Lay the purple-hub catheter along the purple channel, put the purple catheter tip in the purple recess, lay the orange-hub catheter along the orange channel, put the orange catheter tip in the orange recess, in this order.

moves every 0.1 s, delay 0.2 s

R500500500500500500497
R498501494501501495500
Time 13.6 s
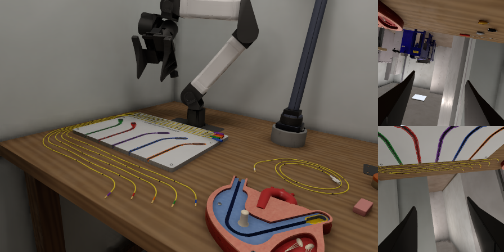C518 R471527438474559423594499467075 L588537313439540432574498432075

R495502485503504488492
R492502470507508479500
R489503456511512471493
R488505445515517467500
R488510442518520468493
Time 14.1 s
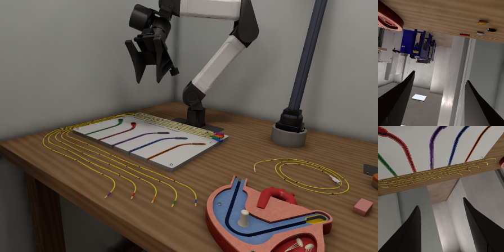C518 R470530425490574433584471455058 L588537313439540432574498432075

R491513442522523471500
R493515445525524475492
R494516446527525481500
R495518449528526486493
R495520452529528492500
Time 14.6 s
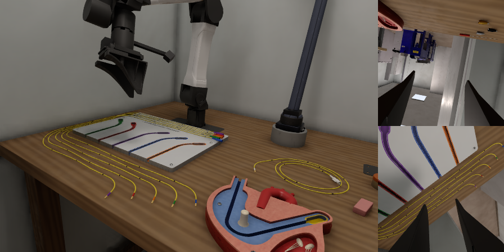C518 R467536399508594468543468416036 L588537313439540432574498432075

R496522454528528498493
R497524456527528504500
R499524460524528509493
R498525461520527516500
R499527465514525521500
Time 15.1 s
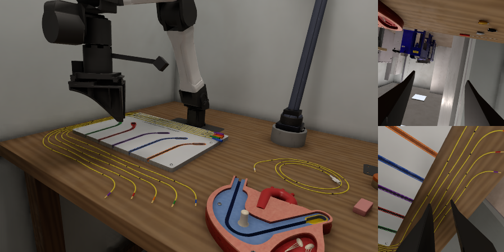C518 R464545379501600504502504400022 L588537313439540432574498432075

R499527469510523525500
R499527472507522527500
R499526477505519527500
R501526486505516525500
R500522491503512521500
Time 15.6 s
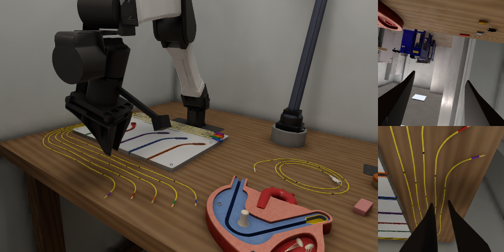C518 R464557365467591525459511409022 L588537313439540432574498432075

R499517493501508516500
R499511496500505510500
R500509499
hold
R501509501502500501500
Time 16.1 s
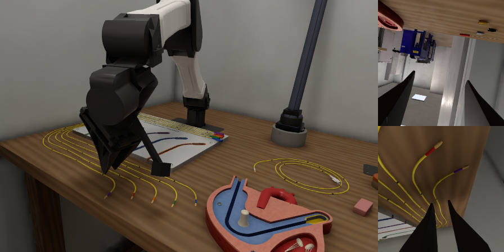C518 R463562361451582531446500416022 L588537313439540432574498432075

hold
R499508504503499501500
R496508510504498500500
R496511512505498500500
R497514509504499500500
R495511504
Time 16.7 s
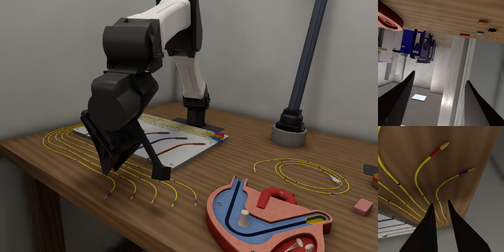C518 R463565364452580534447504415022 L588537313439540432574498432075

R495511503501500500500
R496511504
R497510503502499500500
R497511503502499500484
hold
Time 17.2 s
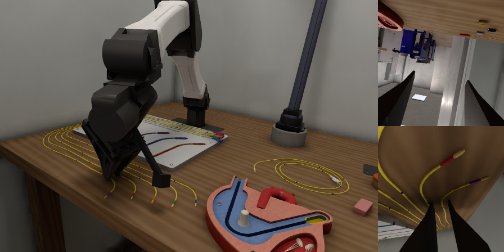C518 R462567365452580535447505415022 L588537313439540432574498432075

hold
hold
hold
hold
hold
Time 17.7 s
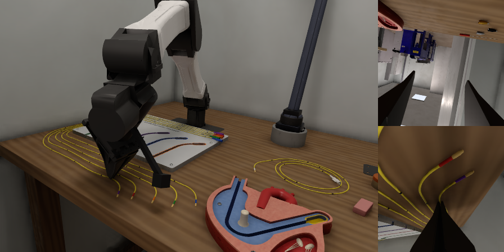C518 R462567365451580534447504415002 L588537313439540432574498432075

R498496506500494498500
R498484507498488496500
R497478510497483495500
R495477509495481496500
R495480512494481497500
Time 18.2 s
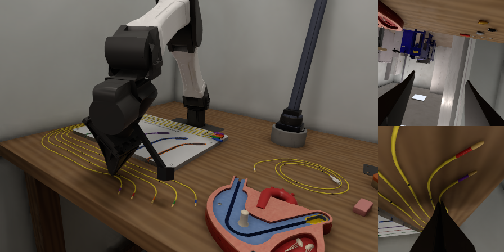C518 R462564368451583526463507407002 L588537313439540432574498432075

R495484515495481497500
R496489519497480497500
R497493521498480497500
R497495522498480497500
R497496521498480497500
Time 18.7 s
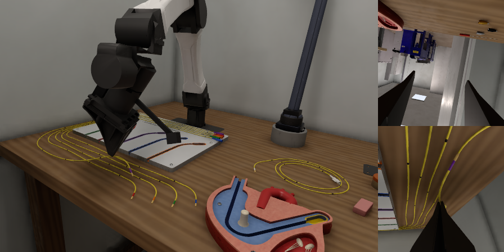C518 R460559377450586506496504400002 L588537313439540432574498432075

R497495519498480497500
R497496518498480497500
R496496517498480498500
R496498517498480498500
R497499517498480498500
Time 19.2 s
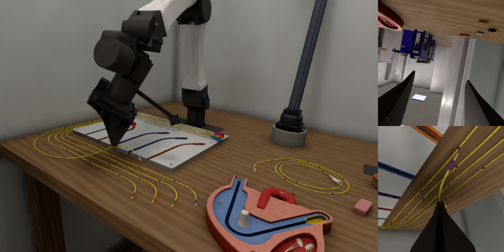C518 R458559386455588489529503404002 L588537313439540432574498432075

R497500517498480498500
R496500516498480498500
R496501515499480498500
R497501514499480499500
R497501514498480499500
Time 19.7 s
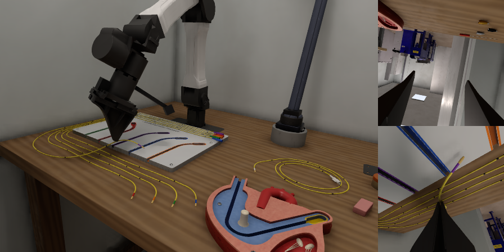C518 R457560394465590476559501419002 L588537313439540432574498432075

R497501514498480499500
R497502514499480499500
R499504515499480499500
R500504516499481498500
R501502511499488499500
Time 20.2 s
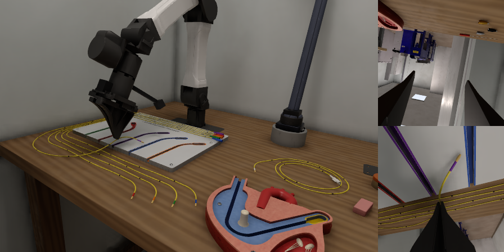C518 R456562402478591466582499443002 L588537313439540432574498432075

hold
hold
hold
hold
hold
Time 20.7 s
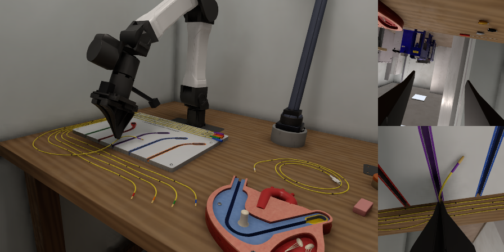C518 R456562403480591465586499449002 L588537313439540432574498432075

R499503498500498499500
R498506496500497499500
R500510499501497498500
R502510503
R504505506500501500500
R506501512500503501500
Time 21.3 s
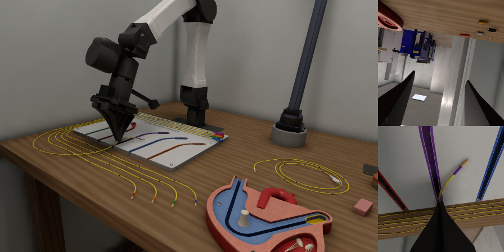C518 R457565403483592466587498451002 L588537313439540432574498432075

R510499519500504501500
R514500524501505500500
R516500527501506500500
R517501528501507500500
R518502528502508499500
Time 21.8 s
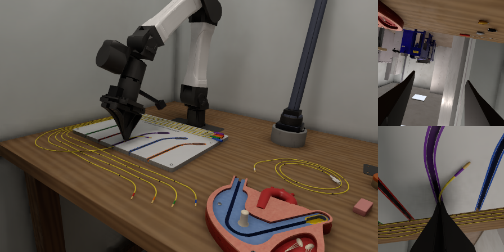C518 R462565412480592466584499446002 L588537313439540432574498432075

R517502525502510499500
R515502521501512500500
R514503518501513500500
R510502513501509500500
hold
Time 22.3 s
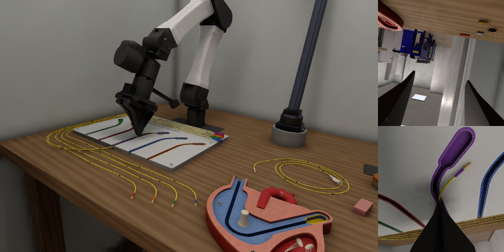C518 R468565420474592470574499433002 L588537313439540432574498432075

hold
R505503506
R505503506502501499507
hold
R505502505501502499509
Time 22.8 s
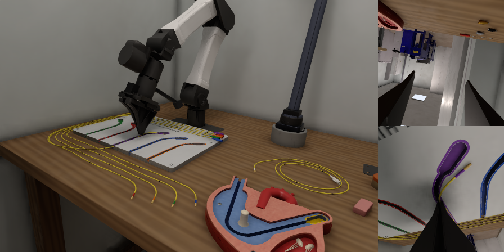C518 R468565420473591470573499432008 L588537313439540432574498432075

R505498503499504502500
R506495501496507506500
R508494502495511508500
R510497504495515508500
R511499506496517507500
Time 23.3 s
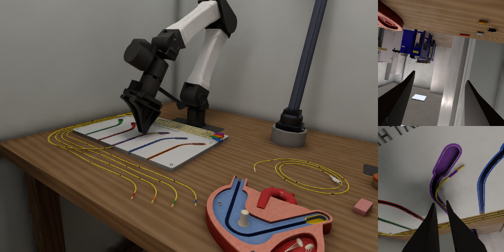C518 R470563421465588468568500426017 L588537313439540432574498432075

R512501508497518506500
R511501509499518506500
R511501508500518505500
R510499506500519505500
R508498505500519505500
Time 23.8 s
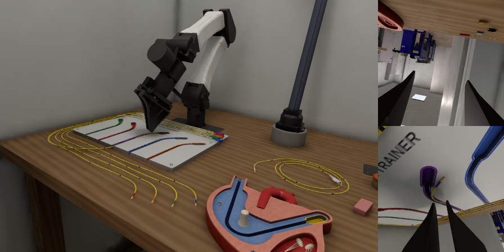C518 R475562423446581477541501409017 L588537313439540432574498432075

R507497505501519505500
R506496503501519505500
R506495501500519505500
R506495501500519505500
R506495501500519504500
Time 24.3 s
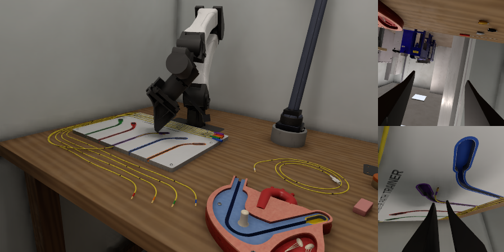C518 R479562425437577497510504401017 L588537313439540432574498432075

R505496501500518504500
R503497500500512503500
hold
hold
hold
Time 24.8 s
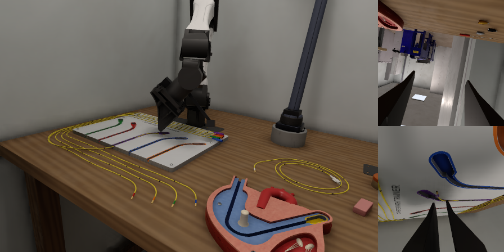C518 R481562426435575510490504401017 L588537313439540432574498432075

R501505501500501500500
R502512504501502499500
R503514505501501498500
R503511504
R502508501
R502508501500500499489
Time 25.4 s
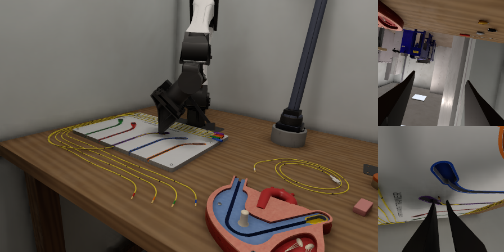C518 R482565426435576511488505401017 L588537313439540432574498432075

hold
R502508502
hold
hold
hold
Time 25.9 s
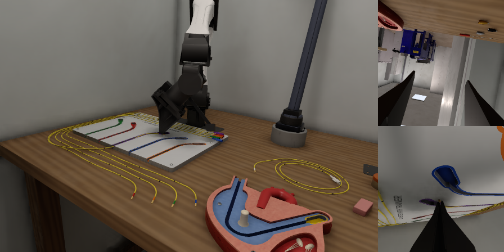C518 R482565426435575511489504401002 L588537313439540432574498432075

R501506503499499494500
R500503504498497489500
R499502505498495488500
R499503507499492491500
R499503507499490494500
R499502506498491497500
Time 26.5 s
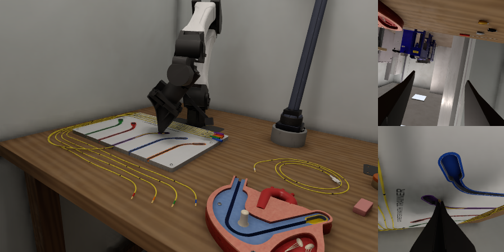C518 R481565428445583505497504400002 L588537313439540432574498432075

R500502504499494498500
hold
hold
R500502500
hold
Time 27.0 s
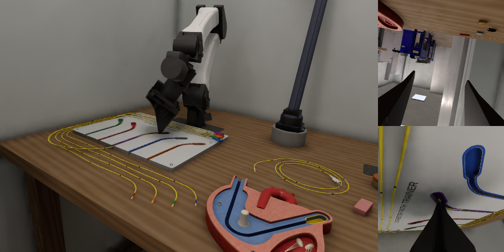C518 R481565429446584501504503400002 L588537313439540432574498432075

hold
R503502501499498501500
R504502502499497503500
R505503503500497504500
R505503504501497503500
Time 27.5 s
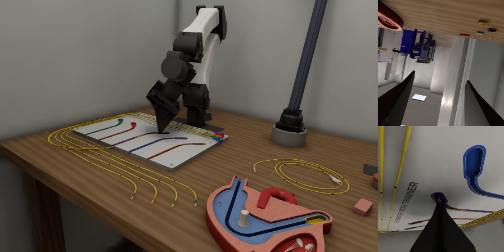C518 R481565429445584499505502400002 L588537313439540432574498432075

R504504503
R502504502501499501505
hold
R500502502
R499493501500501502500
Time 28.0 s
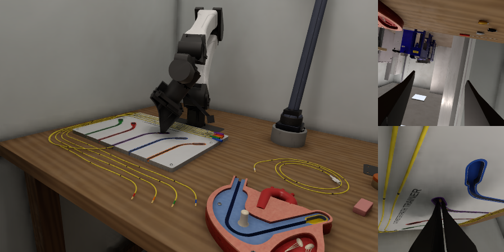C518 R483566429443582497509503400004 L588537313439540432574498432075

R499484499
R497478493500502502500
R496477485500505501500
R494483474501509499500
R494488464501512498517
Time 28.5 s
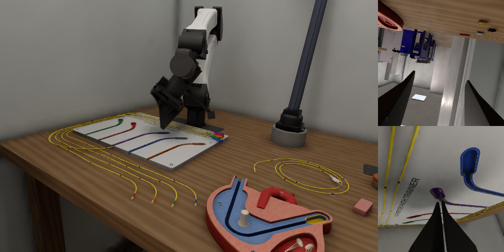C518 R482560427443582499506503400004 L588537313439540432574498432075

R494492454501513500500
R497494449501514501500
R500495445501513502500
R501495446501513502500
R503496445501512501500
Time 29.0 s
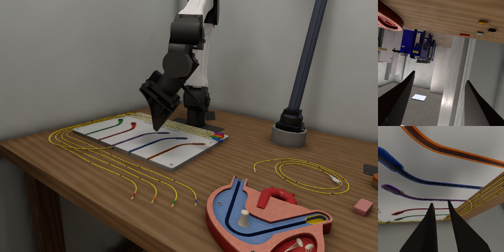C518 R481556403445582514482504402021 L588537313439540432574498432075

R503498445501512500500
R504502450501511500500
R504506455501509499500
R504511458501508498500
R504515459500508498500
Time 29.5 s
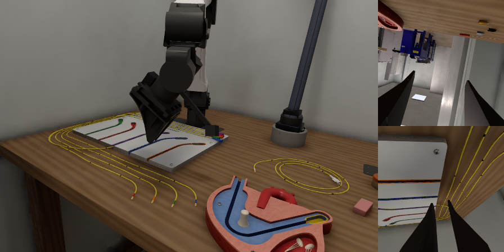C518 R481555380447582523466504406021 L588537313439540432574498432075

R505518460500508498500
R505519462500507497500
R504514476
R503508491
hold
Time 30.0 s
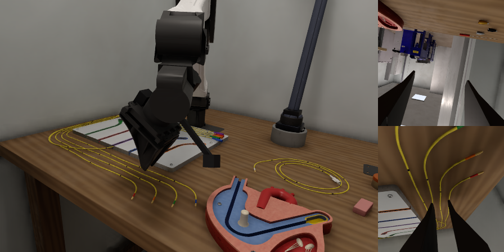C518 R481561362452583527456504411021 L588537313439540432574498432075

hold
R504513501
R505522502502501499500
R505525503
R505521503
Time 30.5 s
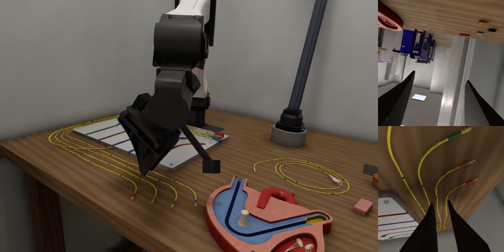C518 R482565362452583528455504411021 L588537313439540432574498432075

R504516502
R504513501
R504511501
R504510501
R504511501501500499485
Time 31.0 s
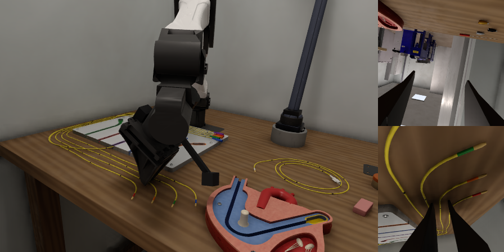C518 R482567362452583528455504411021 L588537313439540432574498432075

hold
hold
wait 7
R504510501501500499508
hold
R504511501
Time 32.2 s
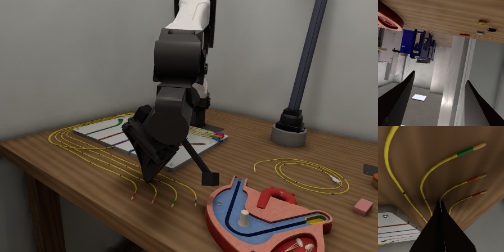C518 R482567362452583528455504411003 L588537313439540432574498432075

hold
R504511502501500499495
hold
hold
hold
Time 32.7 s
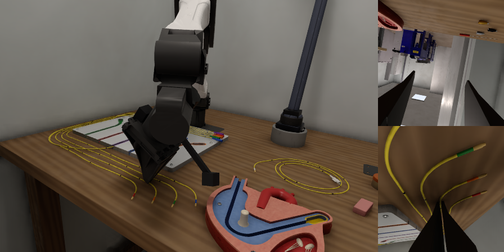C518 R482567362452583528455504411002 L588537313439540432574498432075

hold
hold
R502496504500494497500
R501482506498487496500
R503477506497482495500
R502478504495481495500
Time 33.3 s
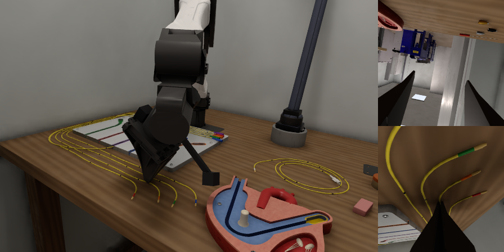C518 R482566364452584525463507407002 L588537313439540432574498432075

R499483506495481496500
R497487510496481496500
R498491512497480496500
R499493513498480496500
R499494513498480497500
